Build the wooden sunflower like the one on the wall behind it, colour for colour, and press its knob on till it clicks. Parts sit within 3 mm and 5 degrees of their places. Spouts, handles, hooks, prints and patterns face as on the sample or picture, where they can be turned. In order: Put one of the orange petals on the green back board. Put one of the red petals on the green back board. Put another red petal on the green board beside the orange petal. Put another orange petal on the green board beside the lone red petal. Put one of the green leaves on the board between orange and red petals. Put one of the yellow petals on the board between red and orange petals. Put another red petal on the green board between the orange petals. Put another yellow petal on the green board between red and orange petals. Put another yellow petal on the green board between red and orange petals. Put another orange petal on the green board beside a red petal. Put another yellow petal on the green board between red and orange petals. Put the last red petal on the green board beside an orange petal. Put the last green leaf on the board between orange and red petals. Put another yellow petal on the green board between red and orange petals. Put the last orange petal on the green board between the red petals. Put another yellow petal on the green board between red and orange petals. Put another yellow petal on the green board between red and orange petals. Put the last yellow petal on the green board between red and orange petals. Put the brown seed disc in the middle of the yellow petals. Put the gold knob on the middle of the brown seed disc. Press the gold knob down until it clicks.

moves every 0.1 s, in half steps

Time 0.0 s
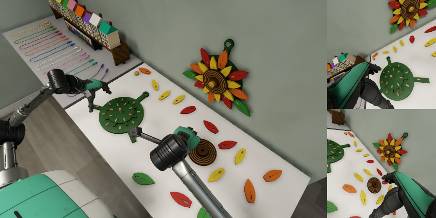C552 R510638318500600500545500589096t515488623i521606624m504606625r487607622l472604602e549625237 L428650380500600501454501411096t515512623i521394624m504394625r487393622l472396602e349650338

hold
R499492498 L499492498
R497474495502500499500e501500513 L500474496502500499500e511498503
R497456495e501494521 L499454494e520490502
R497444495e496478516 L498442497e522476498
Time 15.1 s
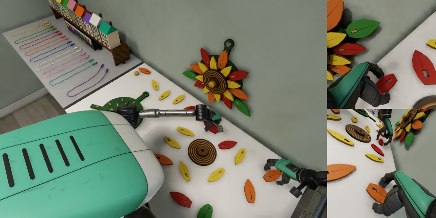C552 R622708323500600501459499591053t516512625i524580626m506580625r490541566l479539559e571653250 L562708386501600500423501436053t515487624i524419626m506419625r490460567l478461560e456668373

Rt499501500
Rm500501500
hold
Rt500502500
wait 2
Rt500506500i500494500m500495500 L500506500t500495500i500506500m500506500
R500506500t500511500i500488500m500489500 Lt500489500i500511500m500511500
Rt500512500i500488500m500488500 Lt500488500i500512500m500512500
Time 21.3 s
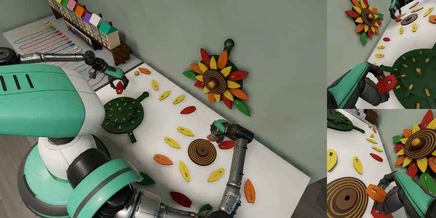C552 R561694364499600501481499598038t515517625i524570626m506571625r489543555l478542551e535650264 L435684434501600501400501490038t515482625i524429626m507429626r490458556l478458551e333620404

R483494503500510500500
R456490508500516500500
R429488514500522500500
R408492522500524500500
R398496523499524498500
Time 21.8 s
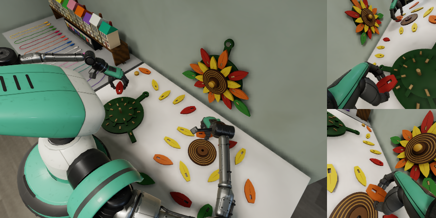C552 R545692368500600501498499600038t515517625i524570626m506571625r489543555l478542551e534649260 L435684434501600501400501490038t515482625i524429626m507429626r490458556l478458551e333620405

R391498525500524500500
R391498525500524500500
R391498525500524500500
R391500525500524500500e505516544
R391500525500524500500e504520558
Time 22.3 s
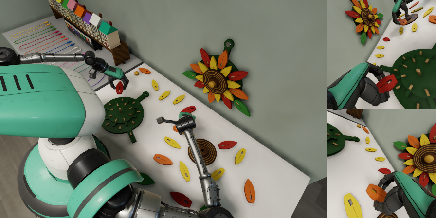C552 R517692374501600501519499598038t515517625i524570626m506571625r489543555l478542551e535652266 L435684434501600501400501490038t515482625i524429626m507429626r490458556l478458551e333620405

R394498525500524500500e501526572
R393498524498524501500e494530585
R393498524498524501500e487530596
R391500525500524500500e477530607
R391500525500524500500
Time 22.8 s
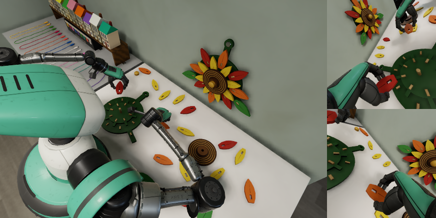C552 R489692381501600500540499592038t515517625i524570626m506571625r489543555l478542551e533659289 L435684434501600501400501490038t515482625i524429626m507429626r490458556l478458551e333620405

R391502525500524500500
R393506524497524499500
R401514521497524499500 Lt502487498m499507497r500499500
R412522520500524500500e434520585
R432524515500520500500e446514562
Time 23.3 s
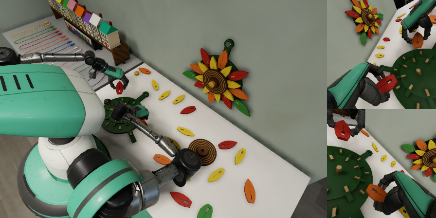C552 R464696387501600499559500581038t515517625i524570626m506571625r489543555l478542551e518666316 L435684434501600501400501490038t516483625i524429626m506430625r490457556l478458550e333620405

R454520509500516500500e462502546
R477512504500510500500e484492528
R492506502500504500500e496486514
Re500490504 Lt500487498i499507498m500505499
hold
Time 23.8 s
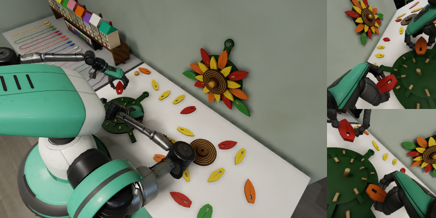C552 R459699387501600499564500577038t515517625i524570626m506571625r489543555l478542551e514665323 L435684434501600501400501490038t516483625i524430626m506430625r490457556l478458550e333620404

hold
R500498500
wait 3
R500500500500502500500
R500502500
R502506499
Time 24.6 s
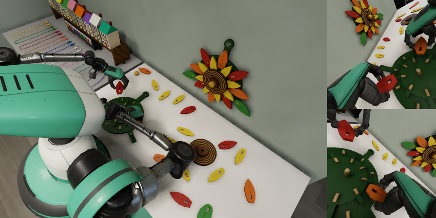C552 R459699388501600499564500577038t515517625i524570626m506571625r489543555l478542551e513665323 L435684434501600501400501490038t515483625i524430625m506430625r490457556l478458550e333620405

R502512499
R502516499503500501500
R502518499 Lt499487498m500506498
R502516499i498493499
R500514500
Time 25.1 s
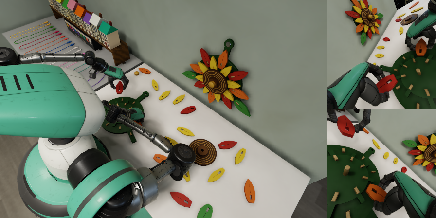C552 R460702387501600500564500577038t515517625i524570626m506571625r489543555l478542551e514667321 L435684434501600501400501490038t515483625i524430625m506430625r490457556l478458550e333620405

R500512500
R500508500
R500504500
hold
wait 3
Lt502487498
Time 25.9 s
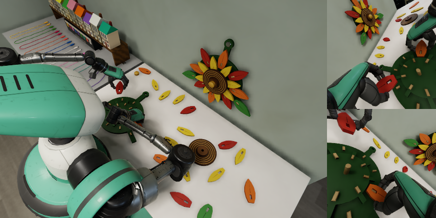C552 R460705388501600500564500576038t515517625i523570626m506571625r489543555l478542551e514668321 L435684434501600501400501490038t514483625i524430625m506429625r490457556l478458550e333620405

hold
R502500499
hold
R501498497
hold
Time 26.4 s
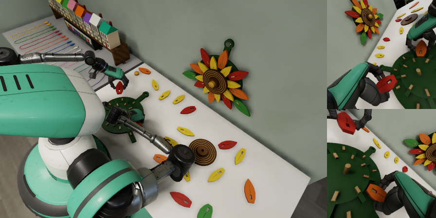C552 R460705387501600500564500577038t515517625i523570626m506571625r489543555l478542551e514668321 L435684434501600501400501490038t515483625i524430625m506430625r490457556l478458550e333620405

hold
R500502500t500511498i500494498
R500506500t500505499i500497499m500498499
Rt500499500i500501500m500501500
R500500500 L500506500
R500486500t500499500i500502500m500502500 L500544500
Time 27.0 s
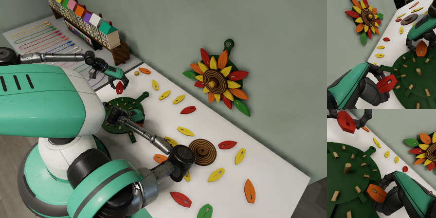C552 R460705387501600500564500576041t515516625i523571626m506572625r489543555l478542551e514668321 L435685434501600501400501490038t515483625i524430625m506430625r490457556l478458550e333620405

R500474500t500498500i500503500m500502500 L498578501
R503460501500496500500t500496500i500505500m500505500r500500501e507480508 L497572502
R509454504500490500500t500495500i500509500m500507500r500499502l500499501 L498542504
R528460509500478500500t500498500i500507500r500498506l501498505 L498516504
R550470517500468500500t500501500i500504500r500499504l500498504 L499504503
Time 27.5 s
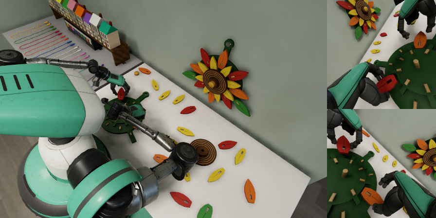C552 R462696388501600500558500581053t515511625i523580626m506579625r490542558l478541552e517663320 L434698435501600500400501490038t515483625i524430625m506430625r490457556l478458550e334624407

R575484528500464500500r500499506l501499506
R593494536500462500500r500499505l501499504 L501498502
R602498539500460500500m501501500l501499504e548472432
R604500538501460502500i500499500l500500502e540472439
R604500538501462502500r500500501l500500501
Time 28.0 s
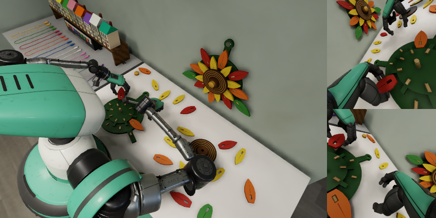C552 R485694397501600500527500596053t515513625i523581626m506581625r490540565l479539559e529656305 L434698436501600501400501490038t515483625i524430625m506430625r490457556l478458550e334624407

R604502538503462501500
R604500538503462501500
R603502537500460500500
R602500539500460500500
R600502539502460499500
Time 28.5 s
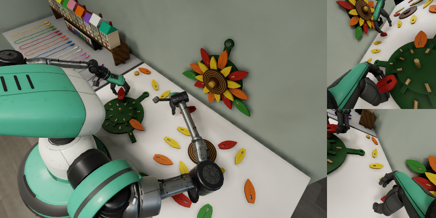C552 R512694407500600500492500600052t515513625i523580626m507581625r490540566l478539560e532653301 L434698435501600501400501490038t515483625i524430625m506430625r490457556l478458550e334624407

R593510536502462499500
R583518530500462500500
R564520522500464500500
R544516516502470499500
R523510507502482499500
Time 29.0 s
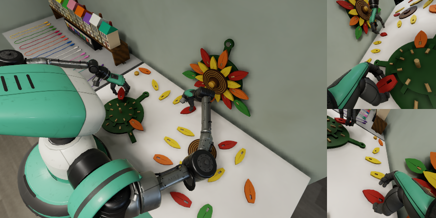C552 R531697414500600500463500593052t515513625i523580626m507581625r490540566l478539560e528653311 L434698436501600501400501490038t515483625i524430625m506430625r490457556l478458550e334624407

R508504502
hold
R502500499
hold
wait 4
L501498497
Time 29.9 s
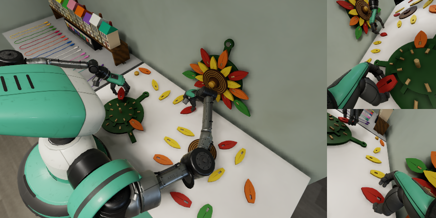C552 R533698415500600501459499591052t515513625i523580626m507581625r490540566l478539560e527653312 L434698435501600501400501490038t515483625i524430625m506430625r490457556l478458550e334624407

R500500500500498500500
hold
hold
R498504501 L503504501500502500500
R498510501 L503510501501504502500t500487498
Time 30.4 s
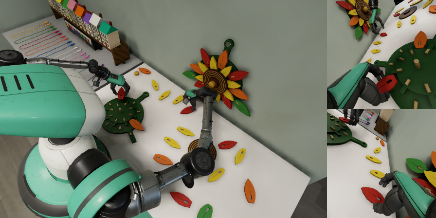C552 R533698415500600501458499591052t515513625i523580626m507581625r490540566l478539560e527653313 L435698435501600501400501491038t515483625i524430625m506430625r490457556l478458550e335624407

R501520502 L503518501
R501526502 L504520500501502502500
R500530500 L502518499
R500530500 L500514500
R500528500 L499512498
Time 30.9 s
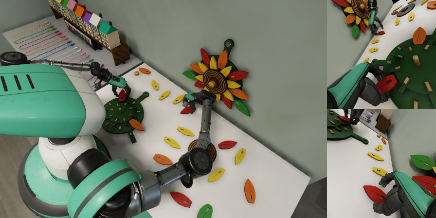C552 R533705415500600501458499591052t515513625i523580626m507581625r490540566l478539560e525656313 L435703435500600501400500492038t515483625i524430625m506430625r490457556l478458550e336627409

R500522500500498500500 L499508498
R499512498 L500504500
R499506498 L500502500
hold
Ri500501499
hold
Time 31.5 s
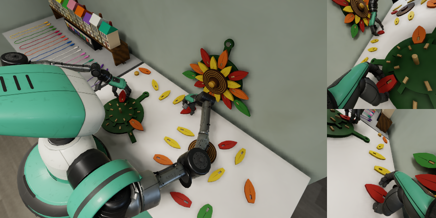C552 R533708415500600501457499590053t515513625i523580625m507581625r490540566l478539560e525657314 L435704435500600501400500492038t515483625i524430625m506430625r490457556l478458550e336628409

hold
R500508500t500506500i500494500m500494500 L500502500t500493499i499503499m500503499
Rt500511500i500488501m500489500e502496499 L500506500t499500500i500501500m500501500
Rt500512500m500488500 Lt500501500i500499500m500499500
Rt500512500i500495500m500495500 Lt500502500i500498500m500498500
Rt500501499 L501494502t500502500i500498500m500498500
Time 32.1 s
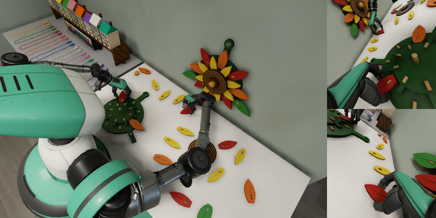C552 R533708415500600501457499590040t515517625i524572626m507572626r490540566l478539560e525656314 L435705435500600501400500492042t514485625i524428625m506428625r490457556l478458550e336629409

R501508497t501505499i500497499m499498499 L501488502t500503500i500497500m500497500
R499498498t501510498i500495499m499495498r500500497l501500497 L503484501t500504500i500492500m500492500r500502504l500502503
R499482498t501513498i500494499 L502480499t501502500i500493500m500493500r500501503l500501503
R497456499500498500500i499494499m500495499r500500497 L501468502500498500500t501500500r500502507l501502506
R492438495500492500500t501513498i499493499m500494499r500500497l501501497 L501458506500494500500l501501503
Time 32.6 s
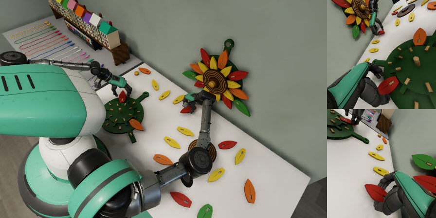C552 R533704415500600500457499590038t515518624i524571625m506571625r490540563l479539557e526655313 L435701436500600501400500492053t515488625i524420625m506420625r490459560l478460554e335626408

R472438489500482500500 L507462519499486498500r500500504
R450450478500472500500t501512498r500500497 L515472533499480498500r500500502l500500502
R425468468500468500500m500494498r500501497l500500498 L523486551500476500500r500500502
R409482461500466500500e512502474 L528496563500474500500
R400492457498466501500r500501497l500500498 L528500567500474500500r500500502l500500502
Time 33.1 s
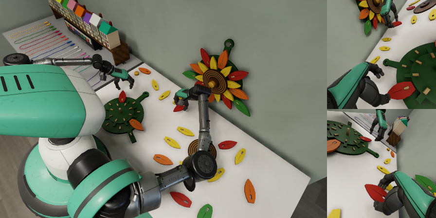C552 R518693409501600501437500578038t515518624i524570626m506571625r490541559l479540553e529653309 L440695446500600500403500474053t515487625i524420625m506420625r490459565l478460558e338632411

R397496456498464501500 L529498569500474500500
R397500456499464503500 L531500568500474500500
R397500456501466502500r500501499l500501499 L532500569502474499500
R397500456500466500500e498508497 L531500568503476501500
R397500456498466501500e496504505 L529500569503476501500
